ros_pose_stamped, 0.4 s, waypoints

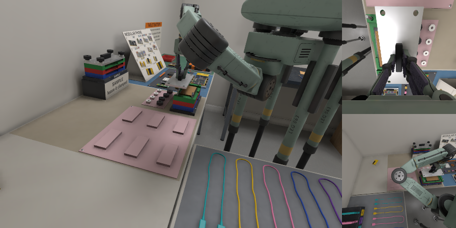R 399 -264 139, 1 0 -100, 73 -68 1, 16. Base. Camera 867 466 381, -45 -76 -46, -88 47 9
pose: {position: {x: 0.3989, y: -0.2636, z: 0.1390}, orientation: {x: 0.917, y: 0.400, z: 0.003, w: 0.002}}
gripper: {position: 0.0155}
base: {forward: 0.0000, left: 0.0000, turn_left: 0.000}

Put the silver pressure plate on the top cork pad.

pose: {position: {x: 0.3654, y: -0.2366, z: 0.1310}, orientation: {x: 0.919, y: 0.394, z: 0.000, w: 0.001}}
gripper: {position: 0.0005}
base: {forward: 0.0000, left: -0.0001, turn_left: 0.000}
